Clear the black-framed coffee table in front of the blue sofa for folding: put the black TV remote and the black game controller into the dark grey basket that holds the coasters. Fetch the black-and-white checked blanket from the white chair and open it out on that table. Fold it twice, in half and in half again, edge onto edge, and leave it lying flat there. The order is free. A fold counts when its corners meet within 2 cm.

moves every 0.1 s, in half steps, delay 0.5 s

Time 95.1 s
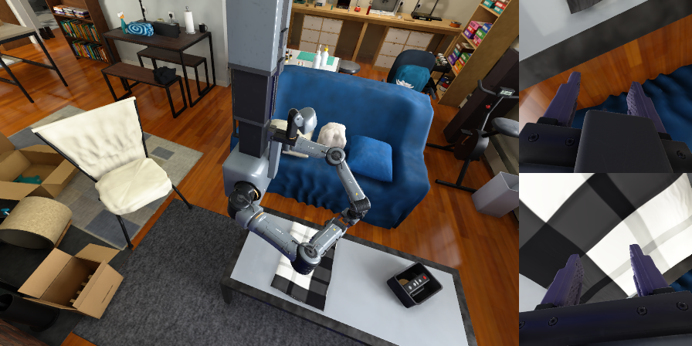C547 R598808390489598514440483578059e556712334 L648808429489598514440483578061e615702470

B504505474
B505507465
B507509457
B508510450
B509511443
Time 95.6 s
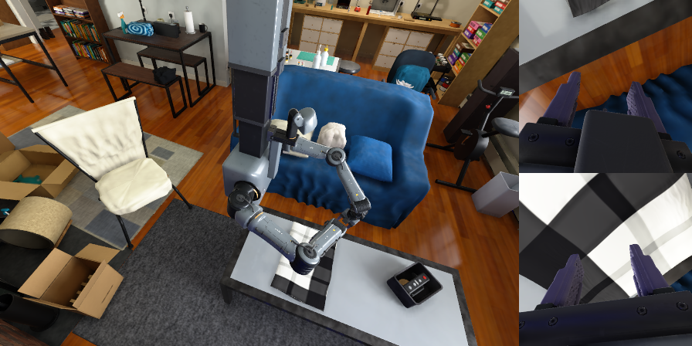C547 R597808388490598514442483579059e554712333 L648808426490598514442483579061e616702468

B510513437
B510514432
B511514428
B512515425
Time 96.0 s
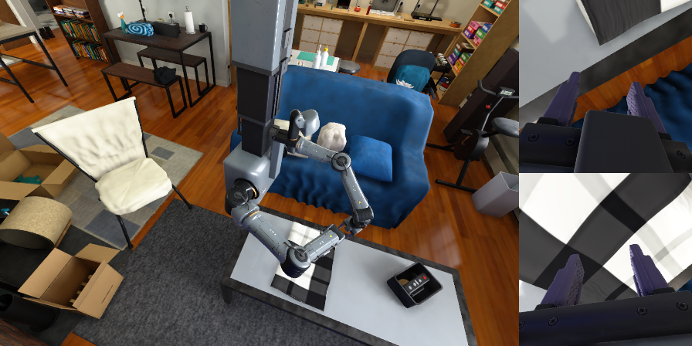C547 R593808379492598515453483586059e543712330 L649808409491598515453483586061e622702455

B513515422
B513516421
B512516421
R499500502 B512515422
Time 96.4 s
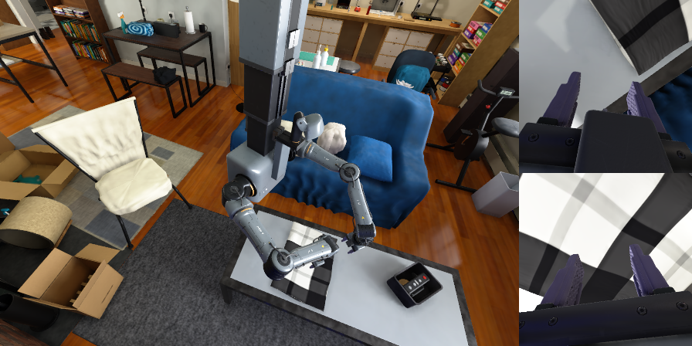C547 R583808365495598517472483594059e524711328 L644808384495598517472482594061e628702434

B512515424
B512515427
B511514430
B510513435
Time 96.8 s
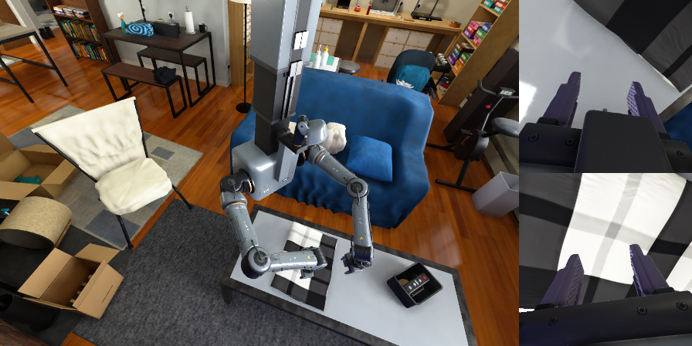C547 R569808352499598517495483598059e503712330 L633808355499598517496482598061e629702408

B509512441
B508510447
B507509454
B506508462
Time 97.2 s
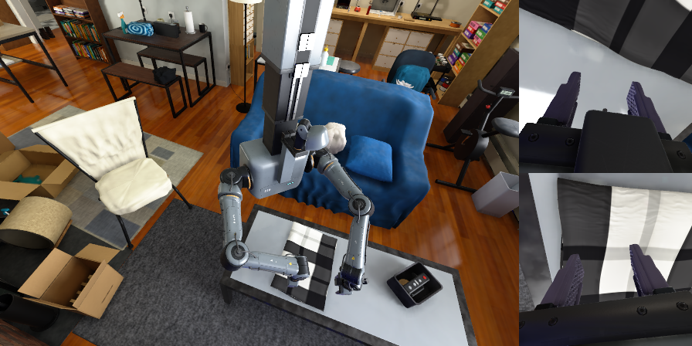C547 R553808343503598517518483597059e483712337 L616808332503598517518482597061e624702384

B505506470
B503504479
B502503488
hold
